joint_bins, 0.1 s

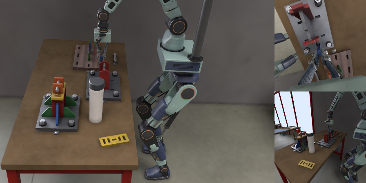R joints -6 28 -6 120 5 33 -93, 447 5 885, 1 -1 -100, 100 -1 1, 9. Torso joints 362. Base. Camera 456 1716 1839, -12 -82 -56, -99 8 10

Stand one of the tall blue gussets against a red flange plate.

127 129 129 131 128 124 128 0 128 128 128 128
